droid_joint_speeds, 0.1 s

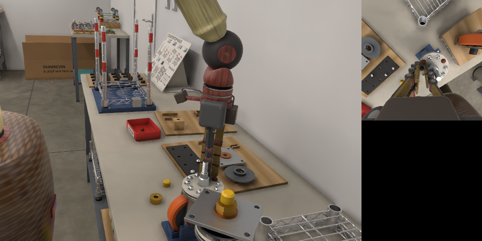R joints 5 16 33 96 0 34 23, 557 -43 151, 0 0 -100, -47 -88 0, 12. Torso joints 247. Base. Camera 338 -684 542, 20 90 -38, 98 -19 7

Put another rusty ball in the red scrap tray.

[-0.01, -0.09, -0.04, 0.04, 0.00, 0.09, 0.00, 0.93, 0.000, 0.000, 0.000, 0.00]
